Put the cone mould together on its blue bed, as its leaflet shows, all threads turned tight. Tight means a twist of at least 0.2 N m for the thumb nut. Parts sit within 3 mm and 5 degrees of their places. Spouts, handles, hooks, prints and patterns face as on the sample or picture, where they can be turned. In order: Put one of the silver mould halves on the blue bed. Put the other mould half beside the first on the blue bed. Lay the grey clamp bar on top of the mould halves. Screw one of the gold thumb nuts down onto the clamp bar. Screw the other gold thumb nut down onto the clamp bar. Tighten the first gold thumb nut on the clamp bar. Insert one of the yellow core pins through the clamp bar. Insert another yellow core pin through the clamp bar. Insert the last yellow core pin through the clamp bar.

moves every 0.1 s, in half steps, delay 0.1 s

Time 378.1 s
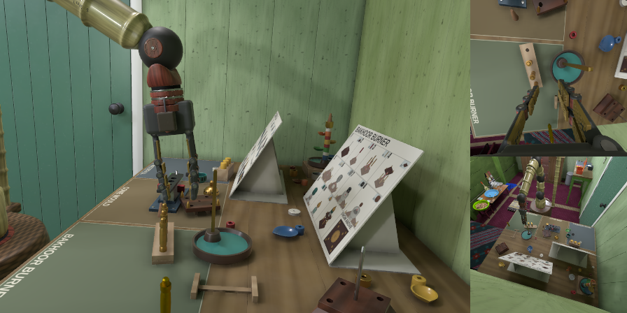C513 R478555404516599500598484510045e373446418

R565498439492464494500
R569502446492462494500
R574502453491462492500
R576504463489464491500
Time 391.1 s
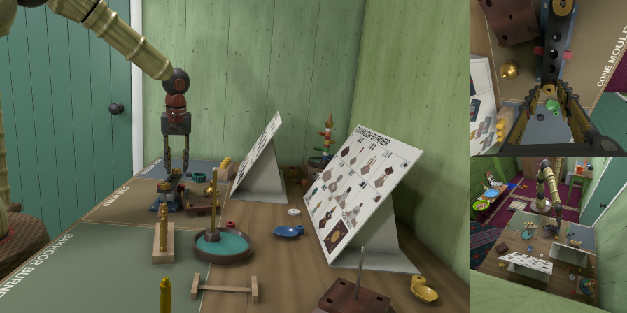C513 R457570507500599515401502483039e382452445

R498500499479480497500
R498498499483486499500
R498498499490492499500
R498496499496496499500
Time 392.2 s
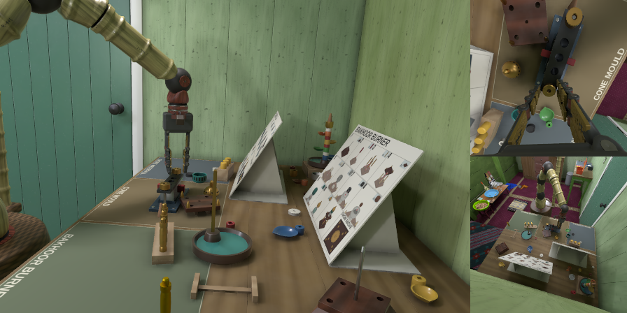C513 R457571508501600500405500470039e384453449

R496498499500424500500
R498496499500408500500
R498496499500406500500
R498496499500406500500
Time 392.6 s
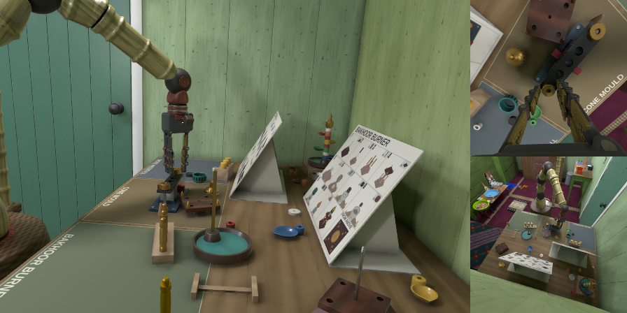C513 R457571508500600500432500427039e384453449

R496496499500406500500
R496496499500406500500
R497496497500406500478
R497496497502408501500
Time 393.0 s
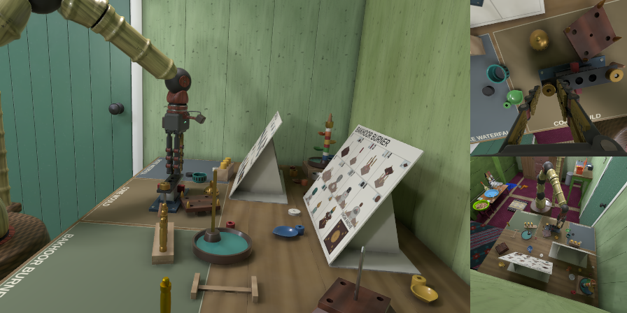C513 R457571508500600500486500401039e384453449

R498496499502422501500
R498496499500490500500
R498498499500566500500
R498498499500606500500
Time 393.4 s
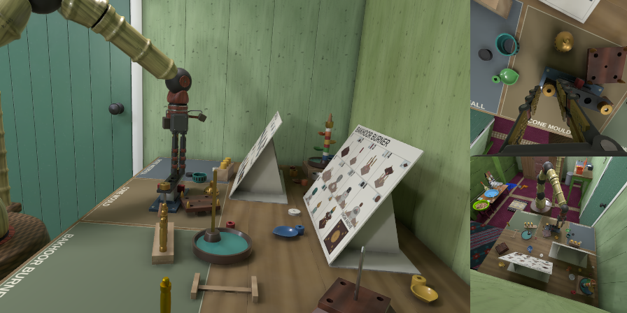C513 R457571508500600500522500403031e384453449

R500498497500614500500
R500498497500614500500
R498498496500614500500
R498498496498614499500
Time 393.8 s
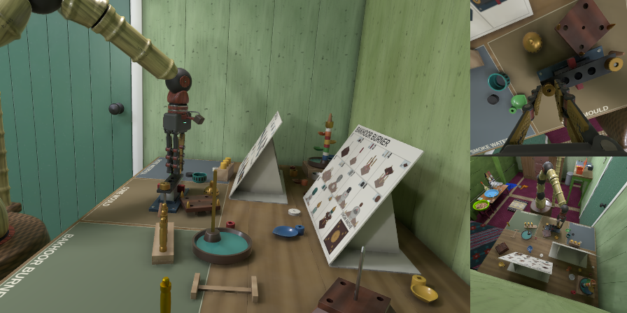C513 R457571508500600500452500412028e384453449

R498498496498614499500
R498498496500614500500
R498498496501614498500
R498498496498614499500
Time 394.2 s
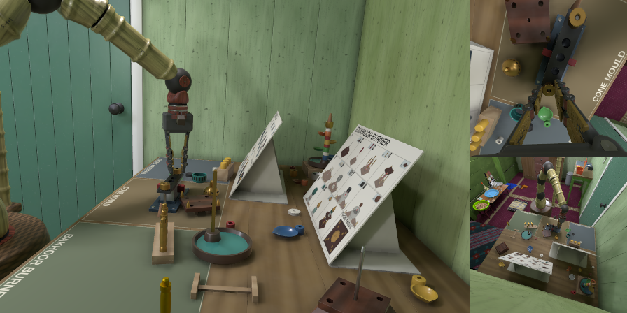C513 R457571508500600500403500476027e384453449

R498498496500614500500
R498498496501614498500
R498498496500614497500
R497498495498612499500
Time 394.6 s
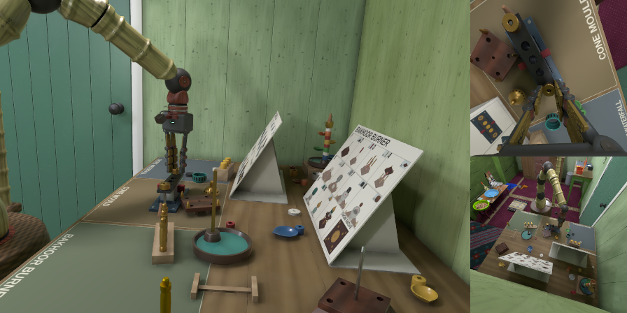C513 R457571508501600500424500565027e384453449

R495498496498612499500
R495498496498614499500
R495498496498614499500
R495498496498614499500
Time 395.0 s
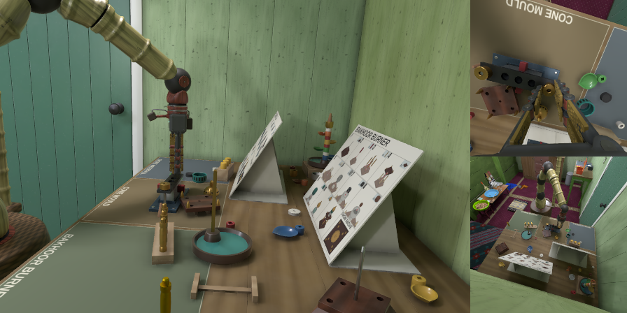C513 R457571508501600500496500600027e383453449

R495498496498614499500
R497498497498614499500
R497498497498614499500
R497498497498614499500
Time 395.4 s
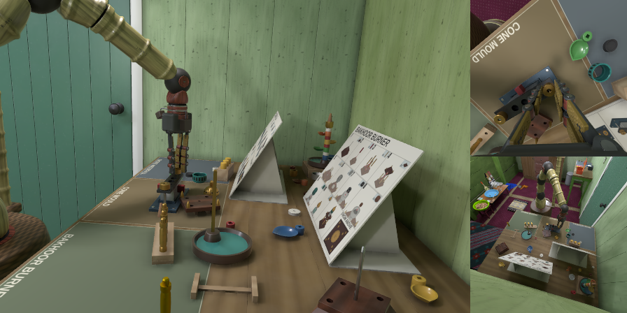C513 R457571508501600500564500577027e383453449

R497498497498612499500
R497498497500612500500
R497498497500614500511
R497498497498614499500
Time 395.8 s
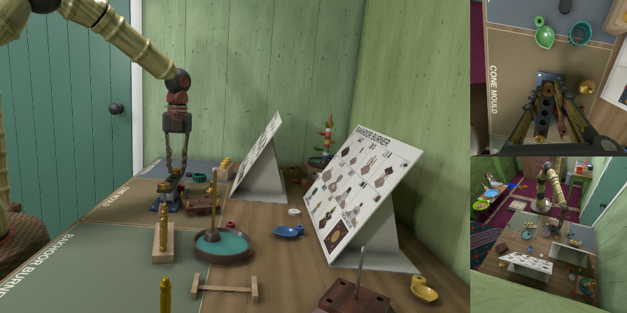C513 R457571508500600500600500505027e384453449

R498498499498606499500
R497498497500568500500
R497498497500526500500
hold
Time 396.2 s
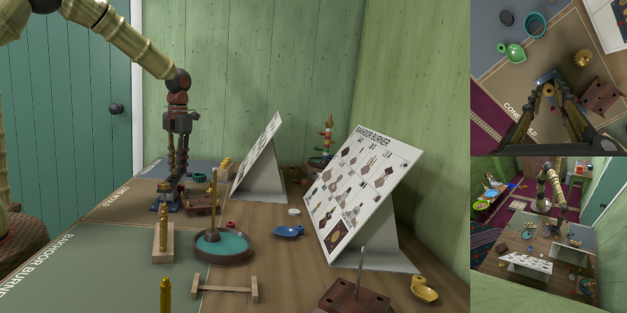C513 R456571508500600500579500438032e384454449

hold
hold
hold
R498496499500454500500
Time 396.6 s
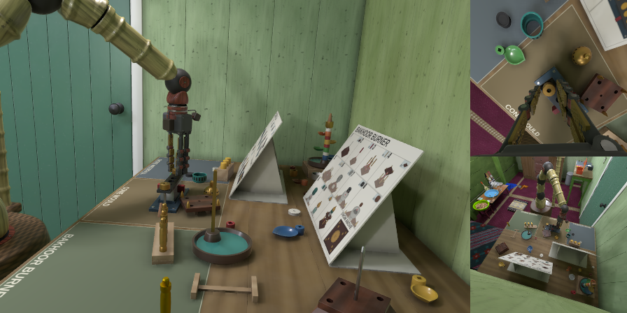C513 R456571508500600499578500438038e384454449

R498496499500408500500
R497496497500388500500
R497496497500386500500
R498496496500386500500
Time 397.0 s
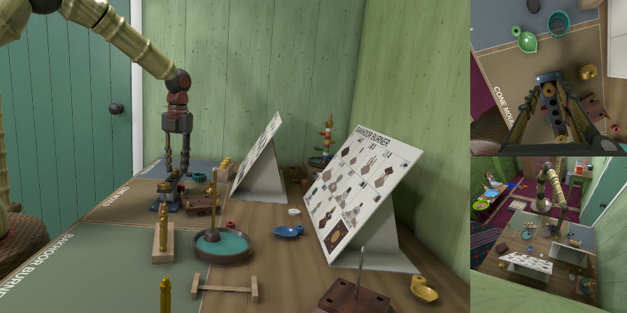C513 R456571508500600499599500486038e384454449

R500496497500386500500
R500496497500386500500
R500496497500386500500
R500496497500386500500
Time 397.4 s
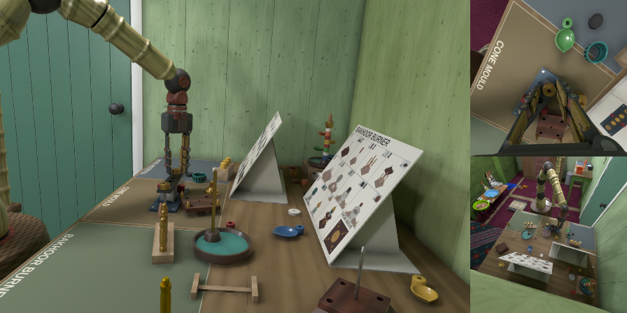C513 R457571507501600499570500572038e383453449

R498496499500386500500
R498496499500386500500
R498496499500386500500
R500496497500388500500
